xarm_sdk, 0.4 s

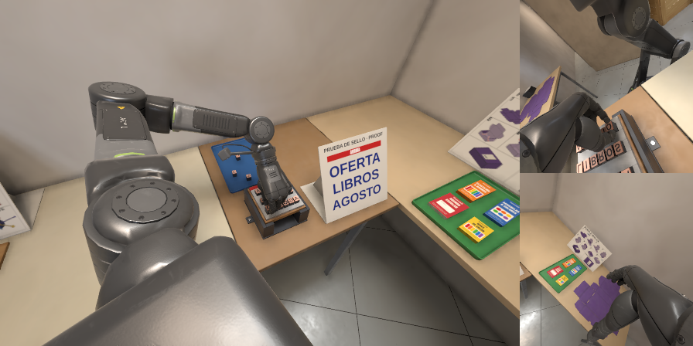R 539 -216 647, 0 0 -100, 100 0 0, 96, tips 15 -12 123, 21 106 124, 4 106 125, -13 107 122, -28 104 102. L 276 326 108, -1 0 -100, 21 98 0, 5, tips 15 -32 124, 16 -60 125, 7 -45 63, -10 -42 56, -22 -41 51. Base. Head 52 47. Camera 41 65 624, 42 54 -73, 79 -61 0
right.set_servo_cartesian([538.6, -215.8, 646.6, 180.0, 0.1, 90.0])
right.set_gripper_position(850)
right.move_thumb(14.9, -12.0, 123.1)
right.move_index(21.1, 105.6, 124.2)
right.move_middle(3.9, 106.3, 125.3)
right.move_ring(-12.6, 106.7, 121.6)
right.move_little(-28.2, 104.3, 102.2)
left.set_servo_cartesian([276.3, 326.4, 107.6, -179.9, -0.3, 168.1])
left.set_gripper_position(44)
left.move_thumb(15.3, -32.2, 124.1)
left.move_index(15.9, -60.0, 125.3)
left.move_middle(6.6, -44.5, 62.7)
left.move_ring(-9.7, -42.0, 56.3)
left.move_little(-21.7, -41.4, 50.9)
base.move(0.0, 0.0, 0.0)
head.move(52.3, 46.6)

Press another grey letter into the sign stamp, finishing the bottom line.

right.set_servo_cartesian([538.6, -216.1, 646.5, 179.9, 0.0, 90.0])
left.set_servo_cartesian([276.3, 326.7, 103.8, -179.9, -0.3, 168.1])
left.set_gripper_position(0)
left.move_thumb(16.2, -45.8, 120.2)
left.move_index(18.0, -46.9, 121.0)
left.move_middle(6.6, -44.5, 62.6)
left.move_ring(-9.9, -41.8, 56.4)
left.move_little(-21.3, -41.4, 50.9)
